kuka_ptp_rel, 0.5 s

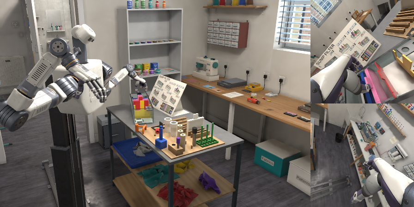R joints 131 96 -74 124 -79 107 -151, 320 -420 526, 0 0 -100, 100 0 0, 96, tips 15 -12 123, 21 106 124, 4 106 125, -13 107 122, -28 104 102. L joints -31 40 85 82 61 -86 -38, 148 772 197, -1 1 -100, -91 -42 0, 38, tips 15 -10 124, 15 -81 126, 6 -44 66, -10 -41 57, -22 -41 52. Torso joints 835. Base. Camera 852 -1395 869, -25 91 -33, 97 26 -1

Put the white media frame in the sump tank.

R: PTP_REL {A1 0.08, A2 0.09, A3 0.09, A4 0.07, A5 0.09, A6 0.10, A7 0.00}
L: PTP_REL {A1 6.34, A2 -2.76, A3 -13.98, A4 16.36, A5 -8.94, A6 1.61, A7 20.72}
L: GRIP(41.7)
L: SET_thumb({thumb_x 0.0, thumb_y -2.5, thumb_z 0.1})
L: SET_middle({middle_x 0.0, middle_y 1.1, middle_z 3.2})
L: SET_ring({ring_x 0.1, ring_y -0.8, ring_z 6.9})
L: SET_little({little_x 0.2, little_y -0.5, little_z 5.4})
